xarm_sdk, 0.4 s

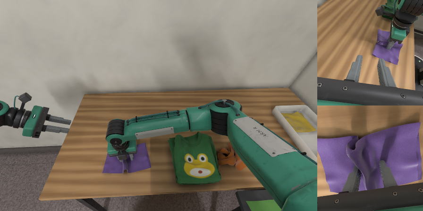R 448 127 774, 0 -1 -100, 9 -100 1, 38. L 514 346 942, 14 -81 -57, -98 -18 1, 32. Base. Head -3 46. Camera 135 -1 1433, 70 -4 -72, -5 -100 0
right.set_servo_cartesian([448.0, 127.2, 773.9, 179.7, 0.1, 5.3])
right.set_gripper_position(294)
left.set_servo_cartesian([513.8, 345.8, 941.6, 179.4, -55.0, -79.2])
left.set_gripper_position(246)
base.move(0.0, 0.0, 0.0)
head.move(-3.0, 45.7)

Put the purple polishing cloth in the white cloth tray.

right.set_servo_cartesian([447.9, 126.0, 770.0, 179.6, 0.2, 5.3])
right.set_gripper_position(232)
left.set_servo_cartesian([514.0, 345.8, 941.5, 179.3, -55.0, -79.1])
